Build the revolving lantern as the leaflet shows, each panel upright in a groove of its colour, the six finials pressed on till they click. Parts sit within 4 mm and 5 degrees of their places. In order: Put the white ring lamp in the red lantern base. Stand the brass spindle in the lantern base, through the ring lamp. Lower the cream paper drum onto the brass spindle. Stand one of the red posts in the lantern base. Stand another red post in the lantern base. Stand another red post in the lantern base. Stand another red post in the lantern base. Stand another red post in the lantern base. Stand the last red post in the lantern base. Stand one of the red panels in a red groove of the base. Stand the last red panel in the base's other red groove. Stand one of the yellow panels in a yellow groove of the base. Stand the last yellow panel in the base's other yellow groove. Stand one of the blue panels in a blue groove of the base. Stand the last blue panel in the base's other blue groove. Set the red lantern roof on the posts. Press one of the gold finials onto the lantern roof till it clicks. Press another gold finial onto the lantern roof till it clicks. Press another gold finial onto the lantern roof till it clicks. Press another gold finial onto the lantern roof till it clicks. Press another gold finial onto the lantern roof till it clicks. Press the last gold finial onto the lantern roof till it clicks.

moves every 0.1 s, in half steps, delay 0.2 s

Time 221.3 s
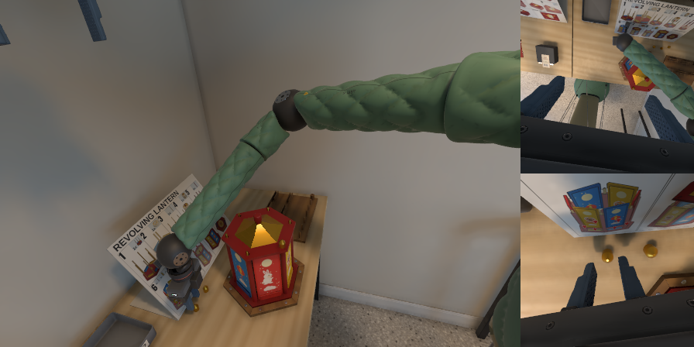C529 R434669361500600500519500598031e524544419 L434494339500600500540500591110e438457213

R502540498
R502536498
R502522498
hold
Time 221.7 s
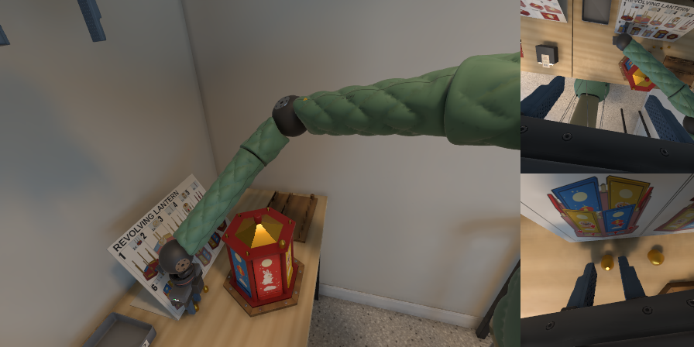C529 R434676361500600500519500598031e523549417 L434494339500600500540500592110e438457213

hold
hold
R500496498500500500469
hold
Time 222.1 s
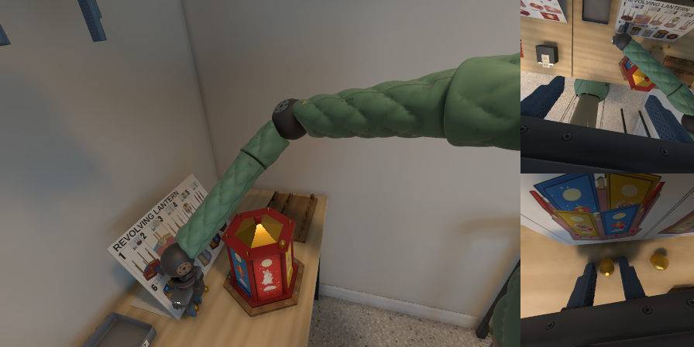C529 R434677361500600500519500598031e523550417 L434494339500600500540500591110e438457213

hold
hold
R502496498
R502478498e494496496
R502452498e496478502
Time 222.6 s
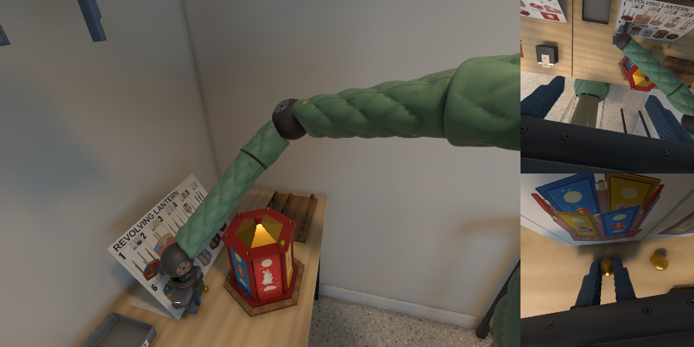C529 R434677361500600500519500598017e523550417 L434494339500600500540500591110e438457213

R504422498e500464508
R508404498e511456517
R518392497e517450521
R530394498e523450523
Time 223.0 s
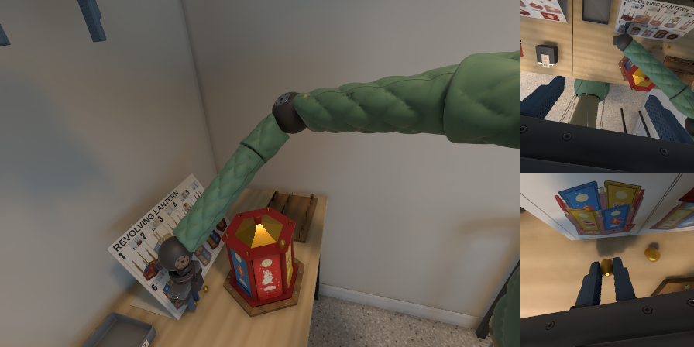C529 R435667361500600500519500598017e526541421 L434494339500600500540500591110e438457213

R540398498e531454526
R550404500e539456528
R560410499e543458528
R568414499e551460531
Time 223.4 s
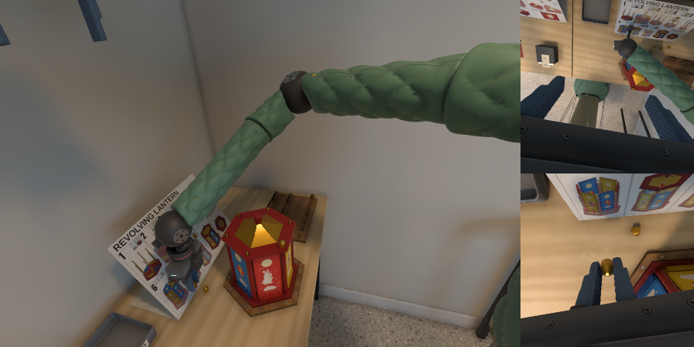C529 R441646361500600500519500598017e534529427 L434494339500600500540500591110e438457213

R576420500e555464531
R580426500e559466529
R586432500e565472529
R588440500e567480527
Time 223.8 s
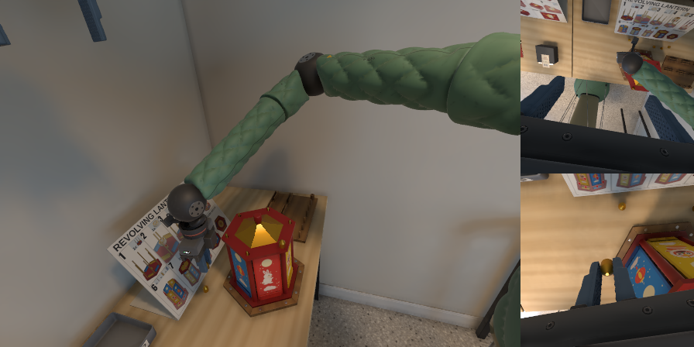C529 R453631362500600500519500598017e544522433 L434494339500600500540500591110e438457213

R592452501e569486525
R588466500e565490523
R570490499e543500514
R544506498
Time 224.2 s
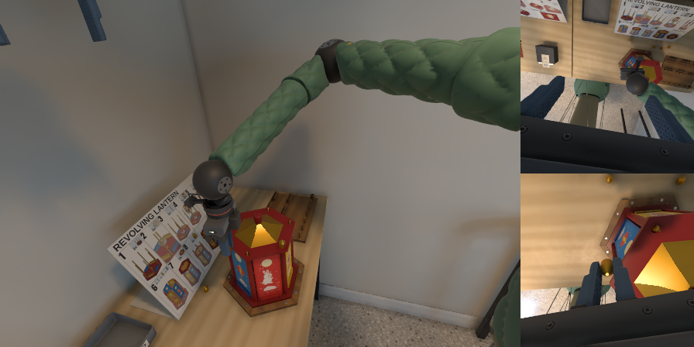C529 R473618363500600500519500598017e563516441 L434494339500600500540500592110e438457213

R520512497
hold
hold
hold
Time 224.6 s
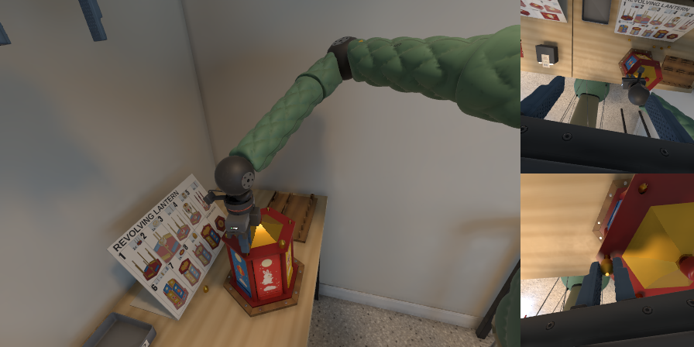C529 R481619363500600500519500598017e567516442 L434494339500600500540500592110e437457213

R502504496
R502510496
R502516496
R500516498
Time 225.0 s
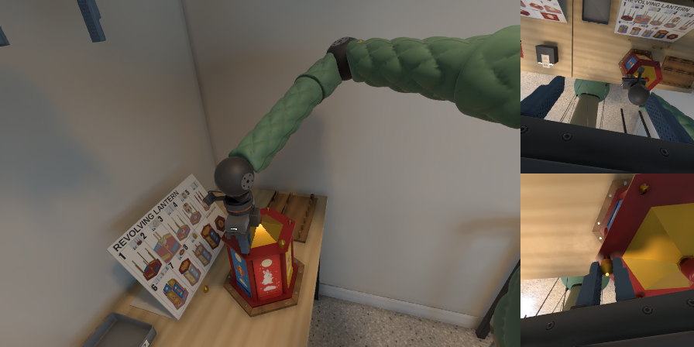C529 R481619363500600500519500598017e567516442 L434494339500600500540500591110e437457213

R500516498
R502516496
R502514496
R502514496
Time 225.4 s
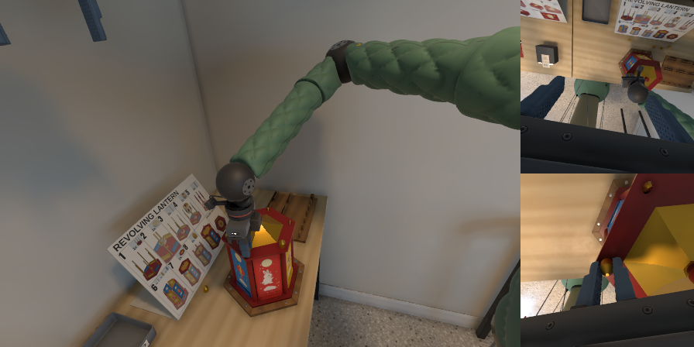C529 R481623363500600500519500598017e566519442 L434494339500600500540500591110e437457213

R502516496
hold
hold
hold
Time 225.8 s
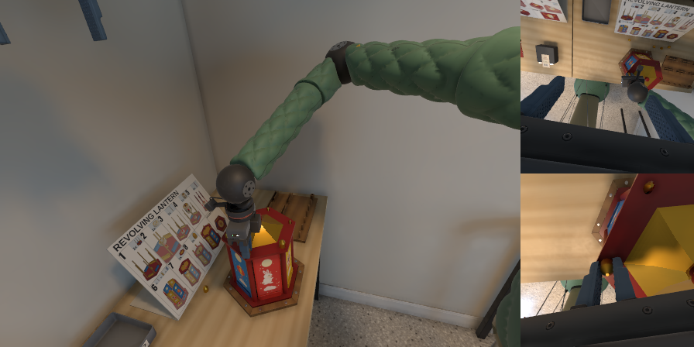C529 R481624363500600500519500598017e566519442 L434494339500600500540500591110e437457213

R502504496
R504496496
R504494496
hold
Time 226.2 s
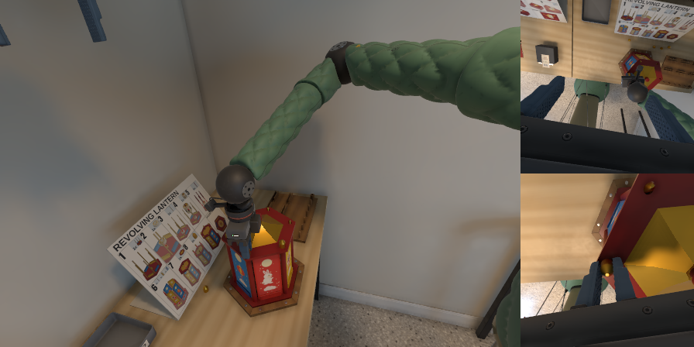C529 R481624363500600500519500598017e566519442 L434495339500600500540500591110e437457213

hold
R502492496500500500514
hold
hold
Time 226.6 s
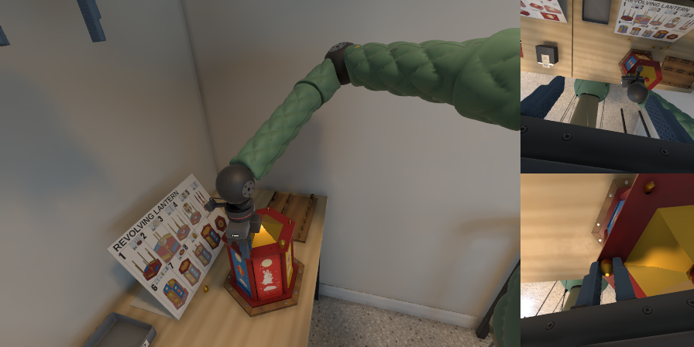C529 R481624363500600500519500598016e566519442 L434494339500600500540500592110e438457213

hold
hold
hold
R500488498
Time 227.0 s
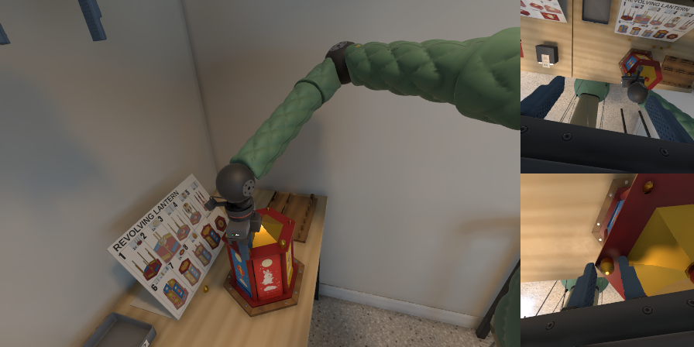C529 R481623363500600500519500598030e566519442 L434494339500600500540500591110e437457213

R502470498e496486498
R490464501
R468476506500504500500
R439492517500508500500
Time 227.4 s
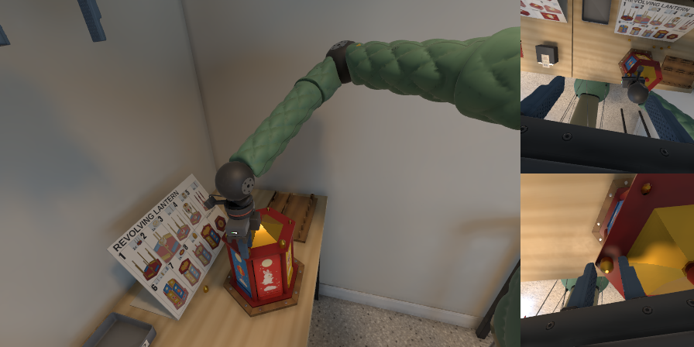C529 R481620363500600500519500598030e567516442 L434495339500600500540500591110e437457213

R415502526500510500500e441504481
R398512531500508500500e427508474
R396522533500508502500e423516470
R404536529502508502500
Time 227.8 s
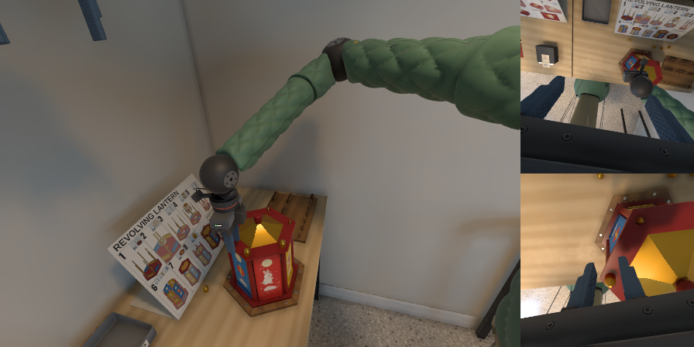C529 R467619368500600500524500597030e557516439 L434494339500600500540500592110e437457213

R413548528502508502500
R425568522500506500500
R441586517500506500500e434558467
R461598510502504502500e443558469
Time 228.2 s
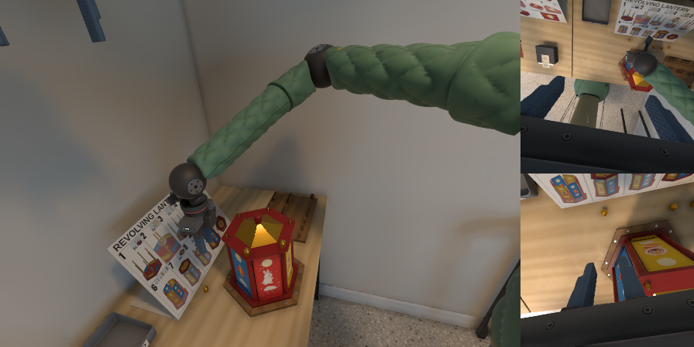C529 R447628374500600500529500596030e545522434 L434494339500600500540500591110e438458213

R480606505502504502500e455566472
R492616502e461578472
R498608500e465568472
R502596496e471562475
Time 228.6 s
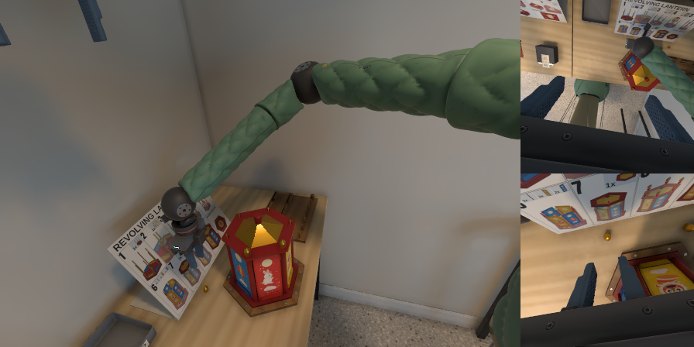C529 R439649376501600500532500595030e537534429 L434495339500600500540500591110e438457213

R504574496e475554477
R502542498e479536481
R502520496
hold
